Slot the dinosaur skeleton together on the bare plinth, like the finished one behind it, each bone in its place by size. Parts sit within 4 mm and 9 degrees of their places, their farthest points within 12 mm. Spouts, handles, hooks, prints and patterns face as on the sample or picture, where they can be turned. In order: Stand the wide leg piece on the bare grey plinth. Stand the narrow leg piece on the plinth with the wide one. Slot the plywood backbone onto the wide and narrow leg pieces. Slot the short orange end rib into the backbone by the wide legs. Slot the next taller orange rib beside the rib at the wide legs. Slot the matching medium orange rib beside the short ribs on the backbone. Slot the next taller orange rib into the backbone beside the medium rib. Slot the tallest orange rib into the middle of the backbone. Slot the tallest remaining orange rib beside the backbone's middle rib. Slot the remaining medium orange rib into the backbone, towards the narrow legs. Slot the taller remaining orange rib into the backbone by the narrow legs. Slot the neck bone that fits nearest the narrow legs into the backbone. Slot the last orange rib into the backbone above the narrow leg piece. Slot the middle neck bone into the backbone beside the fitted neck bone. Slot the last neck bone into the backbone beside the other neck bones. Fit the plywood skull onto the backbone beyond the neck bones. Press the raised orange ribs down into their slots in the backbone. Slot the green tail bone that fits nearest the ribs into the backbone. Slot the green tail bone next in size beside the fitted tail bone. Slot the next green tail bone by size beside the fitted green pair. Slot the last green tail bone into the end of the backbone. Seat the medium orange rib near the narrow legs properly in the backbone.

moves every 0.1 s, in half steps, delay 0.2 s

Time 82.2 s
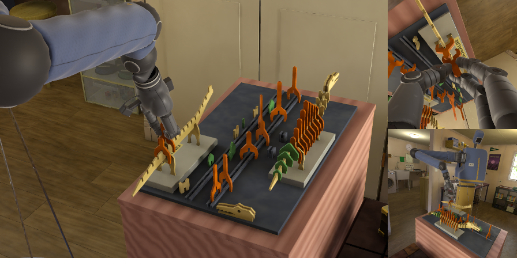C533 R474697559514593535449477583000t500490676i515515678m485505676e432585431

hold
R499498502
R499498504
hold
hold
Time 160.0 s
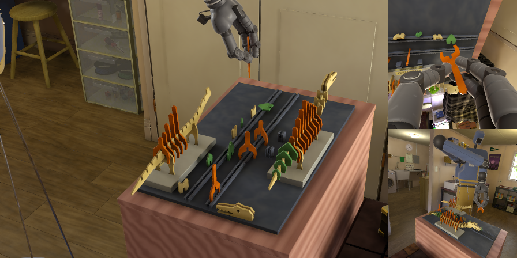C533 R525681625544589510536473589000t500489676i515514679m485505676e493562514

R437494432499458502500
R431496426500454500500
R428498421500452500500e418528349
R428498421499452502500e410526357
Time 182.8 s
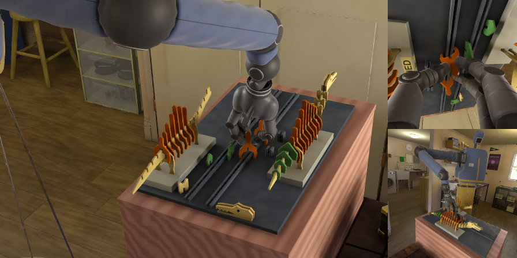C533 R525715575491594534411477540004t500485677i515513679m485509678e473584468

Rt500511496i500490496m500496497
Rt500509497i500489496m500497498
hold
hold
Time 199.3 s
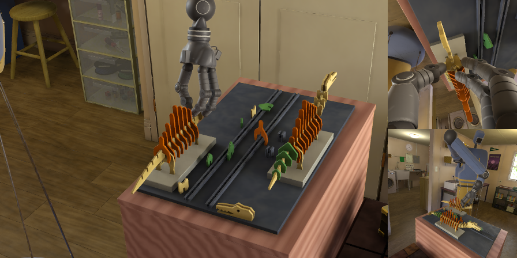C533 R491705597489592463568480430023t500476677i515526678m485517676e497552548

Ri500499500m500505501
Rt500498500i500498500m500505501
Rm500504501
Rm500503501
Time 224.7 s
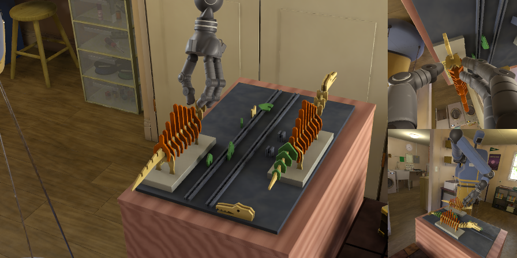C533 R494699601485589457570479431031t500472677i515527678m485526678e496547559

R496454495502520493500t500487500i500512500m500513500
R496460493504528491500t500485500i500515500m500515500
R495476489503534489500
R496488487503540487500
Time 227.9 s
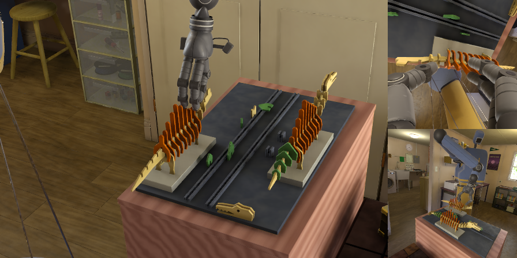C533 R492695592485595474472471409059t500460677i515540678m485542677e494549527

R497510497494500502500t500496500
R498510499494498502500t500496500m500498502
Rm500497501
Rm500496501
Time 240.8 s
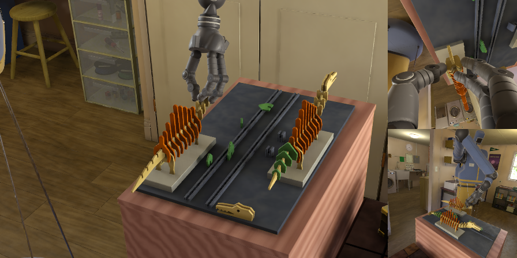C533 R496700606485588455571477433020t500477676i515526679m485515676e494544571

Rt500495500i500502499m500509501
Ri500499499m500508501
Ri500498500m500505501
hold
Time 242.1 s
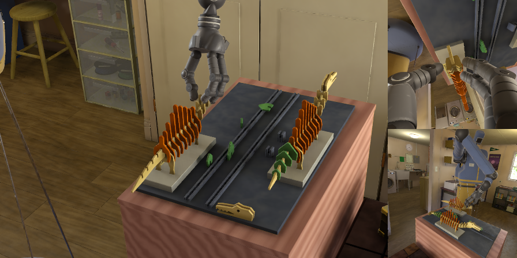C533 R496700606484587454570477433034t500471676i515528678m485527678e494544571

R492504488490514507500
R490508488490514507500
R491508490489514505500
R494506493493510504500
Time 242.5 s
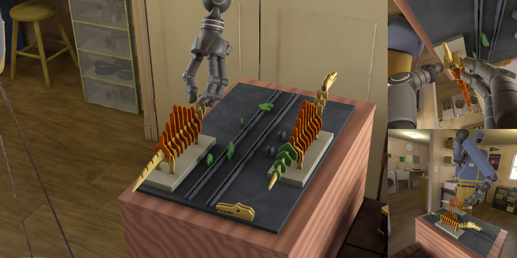C533 R494701603476583450564475427034t500471676i515528678m485527678e495549573

R495502497
hold
hold
hold
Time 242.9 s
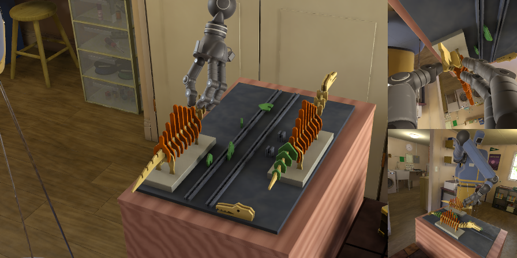C533 R494702602472581449561474425034t500471676i515528678m485527678e495551574

R497498503501500498500
R496498501503500495500t500503500i500495500m500497500
Rt500510501m500491501
R496496501i500495500m500496501
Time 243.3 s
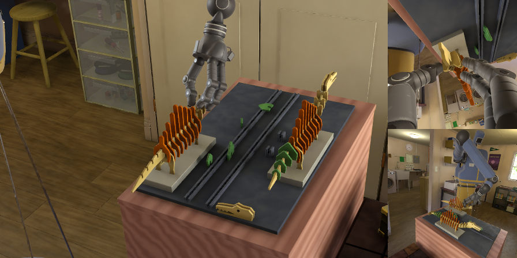C533 R494702602473582450561474425033t500472676i515527678m485527678e495550572

Rt500505500i500499500m500495500
Rt500501499i500497499m500499499
Rt500504497i500494498m500496498
Rt500508497i500491497m500495498
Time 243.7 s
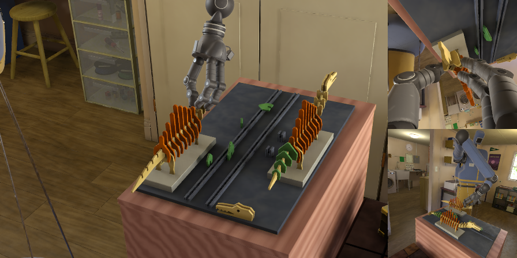C533 R494702602474582450561474425022t500478677i515525679m485521678e495550572

Rt500508497m500495498
R499496502500498500500i500491497
R499498502500490500500
R496498501500484500500i500490497m500499500
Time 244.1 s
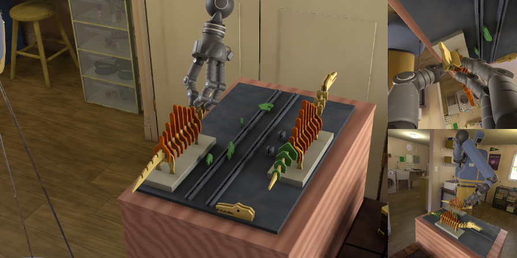C533 R494702602474582450561474425018t500479676i515525678m485515676e495550572

R496496501500482500500
R496496501500482500500
R496498501500488500500
hold
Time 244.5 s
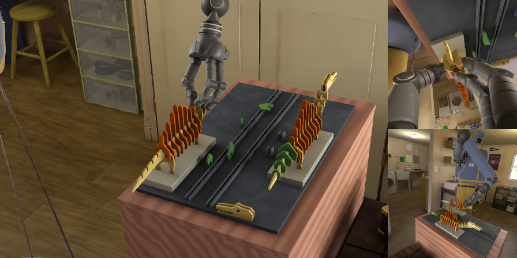C533 R494702602480582447571474434018t500480676i515525678m485515676e494548576

hold
Rt500505498i500493498
Rt500502499i500497499
Rt500499500i500501500m500501500
Rt500498500i500502500m500503500
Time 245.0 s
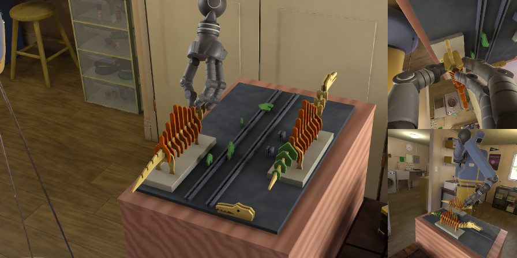C533 R494703602481582447572475435018t500479676i515525678m485515676e494548576

Rt500497500i500503500m500504500
Rt500497500i500503500m500504500
Rt500497500i500502500m500505501
Rt500497500i500499500m500506501
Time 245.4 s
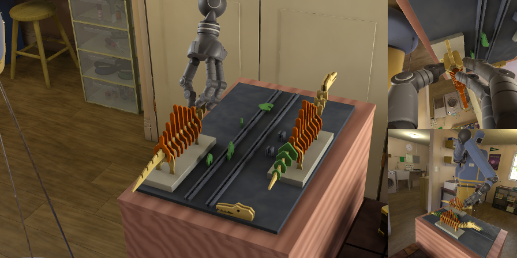C533 R494702602481582447572474435025t500476676i515528678m485518676e494548576

Ri500498500m500505502
Rm500504501
Rm500503501
Ri500499500
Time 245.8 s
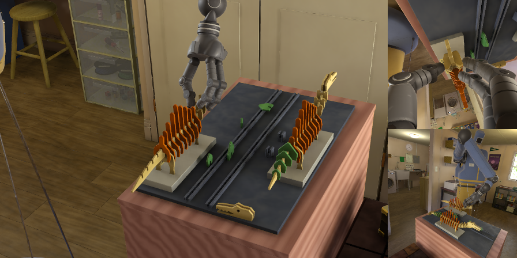C533 R494702602481582447572474435030t500473676i515527678m485525678e494548576

R498494501
R498488501t500499500
R498480499500502500500
R500466485502506499500t500502499i500497499m500498499
R506454469505512496500t500502500m500498500
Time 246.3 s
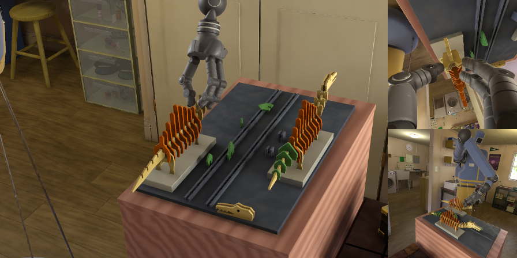C533 R494700601481582447572474435031t500472676i515526678m485526678e494547575

R511452449509520495500e499462407
R516460431511528495500t500504499i500496499m500497499e497464385
R520476417512534492500t500500501i500500501m500500501e491470374
R522488409514536490500t500501500i500499500m500499500e488484360
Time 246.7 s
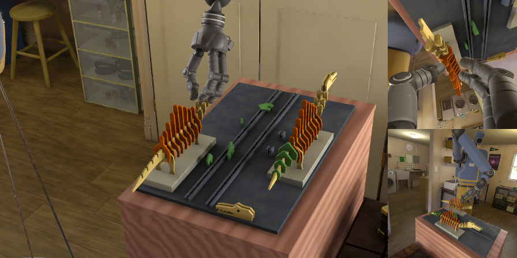C533 R497691591477586455560477424026t500475676i515523677m485523678e493538555

R522492407513538488500t500499501i500501501m500501501
R523494404513538486500i500501500
R524496400510540485500
R523496398510542485500
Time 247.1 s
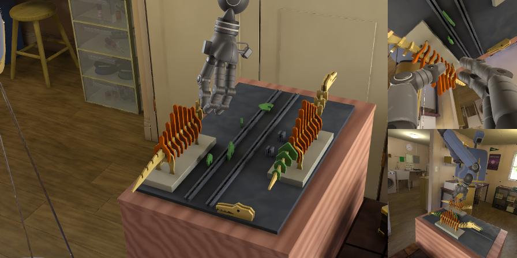C533 R502690570474592471534481408026t500475676i515523678m485524678e489535522

R522496400510540483500e447510357
R521496398507540481500
R522498400505540482500
R521510398505540480500
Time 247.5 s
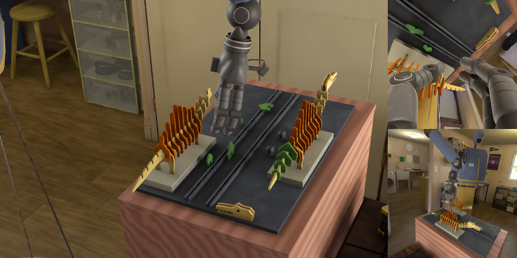C533 R508690548479597486501486401026t500475677i515524678m485524678e477537489

R524524400503540481500e436562377
R520542407501536481500e440596382
R516556423500530484500e451608408
R511566443499524488500e469596440
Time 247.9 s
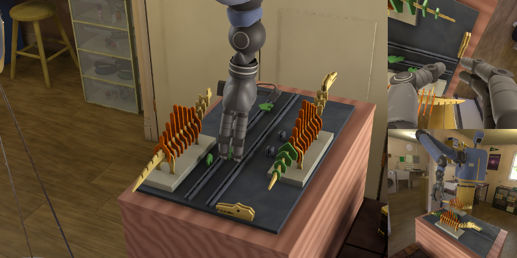C533 R514696526490599494471492405026t500475677i515524678m485524678e463550462

R509568464497516490500
R503564482e499552488
R498552494499502496500e503550495
R498536499e500544494
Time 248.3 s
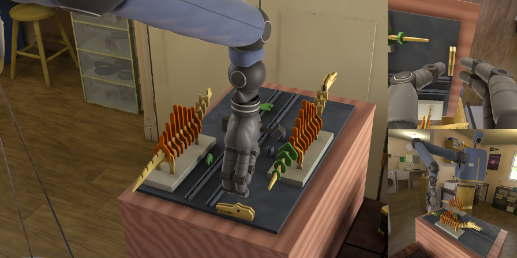C533 R517711517495600495458493410026t500475677i515524678m485524678e459566453

R498518501e498534494
R496508501e499516498
R497500503e503506503
hold
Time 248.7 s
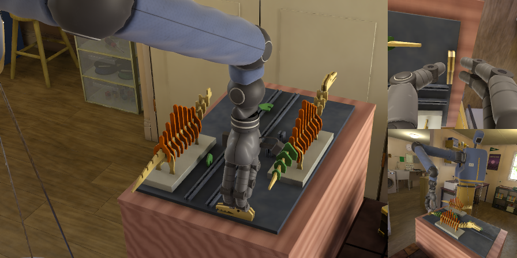C533 R517717516496600495457493410026t500475677i515524678m485524678e459572452

hold
hold
hold
R498500501e499514498
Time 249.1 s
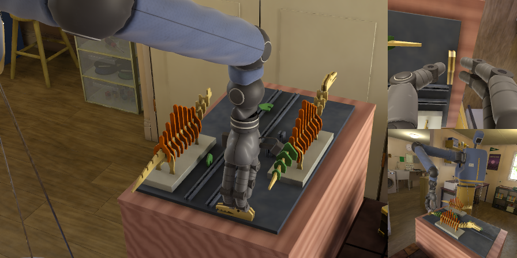C533 R517717516496600495457493410026t500475677i515524678m485524678e459572452

R497506503e499520496
R496514501e502522499
R496520501e502524499
R498522501e502530501
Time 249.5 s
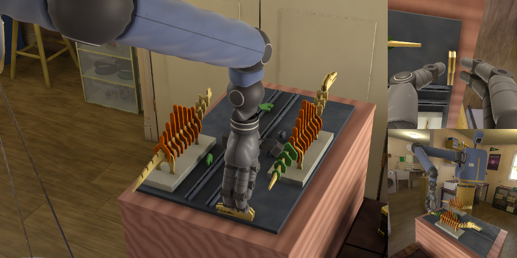C533 R517719517496600495457494410026t500475677i515524678m485524678e459575452

R498520501e499530498
R496514501
R497506503
R497502503e499516498
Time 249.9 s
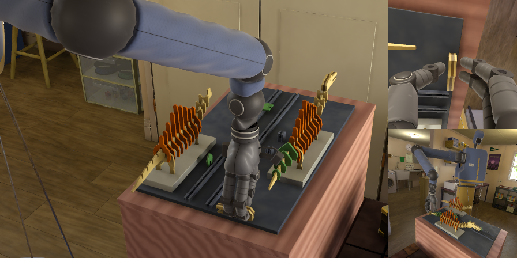C533 R517724517496600495457494410026t500475677i515524678m485524678e459580452

hold
hold
Rt500504500i500496500m500495500
R498496501t500505500i500495500m500494500
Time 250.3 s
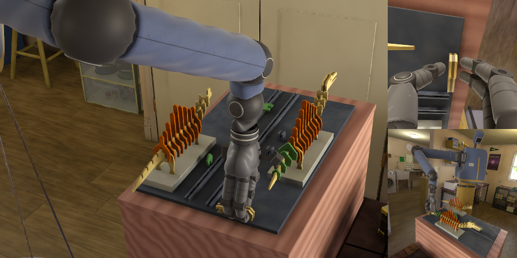C533 R517725517496600495457494410026t500475677i515524678m485524678e459581452

Rt500505500m500494500
Rt500505500i500495500m500494500
Rt500505500i500495500m500494500
Rt500505500i500495500m500494500
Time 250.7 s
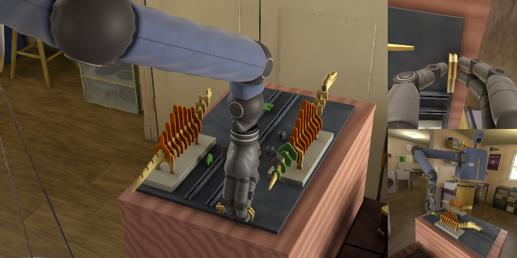C533 R517725517496600495457494410015t500481677i515519678m485517678e458581451

Rt500501499i500499500m500498499
Rt500510495i500493497m500492496
Rt500520491i500486494m500485493
Rt500526487i500481491m500480491
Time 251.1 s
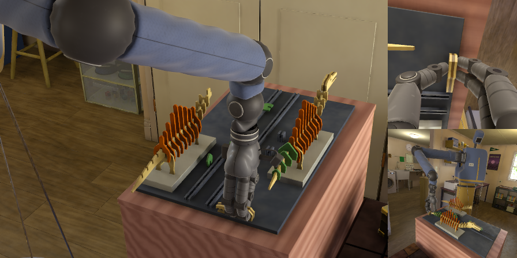C533 R517725517496600495457494410011t500482676i515516678m485515678e458581451

Ri500482492
Rt500524488i500481492m500480491
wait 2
R498488501
R499476502
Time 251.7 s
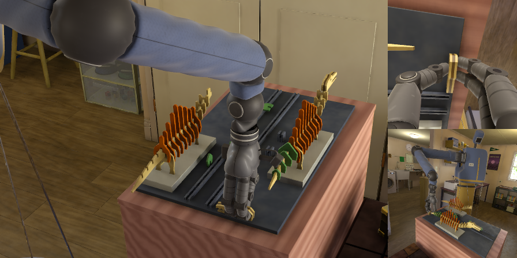C533 R517725517496600495457494410008t500484676i515516677m485514678e458581451

R496458509500504500500
R493442521500510500500
R491422542500518500500
R487408566500528500500
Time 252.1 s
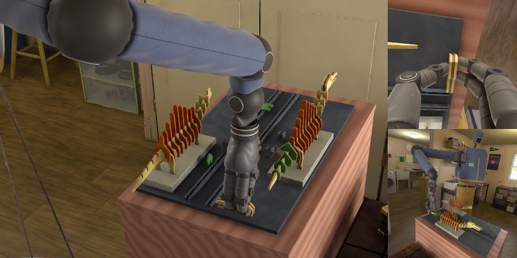C533 R516718518496600495455494411008t500484676i515516677m485514678e457579450

R487404593498540501500e533466534
R484408613498550501500e545462550
R481418626498558501500e552468560
R479436631500560500500e557474571
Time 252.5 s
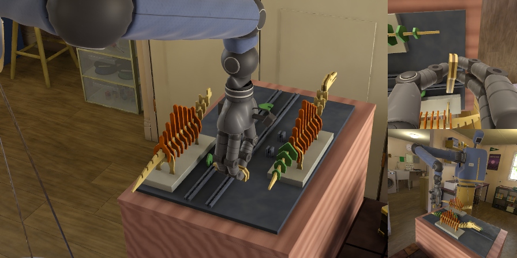C533 R514699534496600496434494425008t500484676i515516677m485514678e462572456

R479460633500560500500e561458583
R479476633501560502500e564470594
R479486633501560502500e559480593
R479494633500562500500e557478600
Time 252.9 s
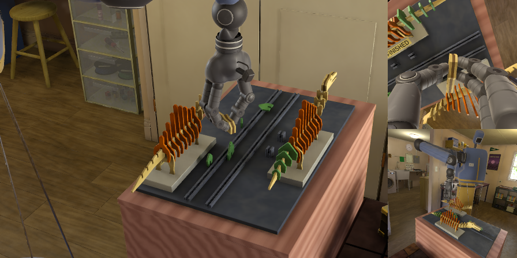C533 R510688562495600497408494462008t500484676i515516677m485514678e476564474

R478498629500560500500e551488602
R479498631500560500500e547506595
R480498620500556500500e541518586
R482498605500548500500e533514580
